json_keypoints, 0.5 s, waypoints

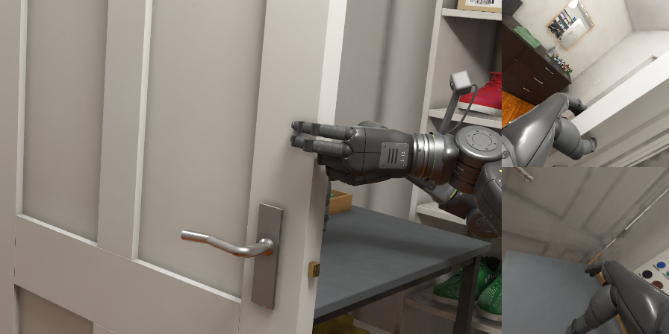R 612 -288 123, 23 6 -97, 94 25 24, 96, tips 15 -13 123, 24 106 124, 6 106 125, -10 41 66, -21 39 60. L 616 173 370, 83 -55 0, -55 -83 0, 37, tips 15 -19 124, 24 -71 126, 6 -72 125, -10 -43 56, -22 -42 51. Base. Camera 655 1261 537, 4 -98 -20, -100 -5 8
{"right": {"points": [584.5, -295.5, 239.2, 557.8, -302.3, 108.8, 666.7, -273.7, 136.6], "thumb": [14.8, -12.6, 122.8], "index": [23.8, 105.8, 124.3], "middle": [6.3, 106.4, 125.5], "ring": [-9.9, 40.5, 65.9], "little": [-21.2, 38.7, 60.0]}, "left": {"points": [516.2, 239.7, 370.0, 600.5, 149.6, 370.2, 632.1, 197.3, 370.2], "thumb": [14.6, -19.4, 124.2], "index": [23.7, -71.5, 125.7], "middle": [6.0, -71.6, 125.3], "ring": [-10.2, -42.6, 55.9], "little": [-22.1, -41.9, 50.6]}, "base": [0.0, 0.0, 0.000]}

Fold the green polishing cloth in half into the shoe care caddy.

{"right": {"points": [584.9, -296.4, 238.7, 558.2, -303.0, 108.3, 667.1, -274.5, 136.1], "thumb": [14.9, -12.7, 122.8], "index": [23.7, 105.1, 124.8], "middle": [6.3, 106.0, 125.3], "ring": [-10.0, 40.6, 65.4], "little": [-21.0, 38.6, 60.0]}, "left": {"points": [517.8, 238.0, 370.0, 596.1, 139.1, 370.0, 639.3, 204.0, 370.1], "thumb": [14.6, -6.9, 124.1], "index": [23.7, -85.3, 125.6], "middle": [6.1, -85.4, 125.3], "ring": [-10.2, -41.7, 57.9], "little": [-22.1, -40.8, 53.5]}, "base": [0.1, 0.0, 0.000]}
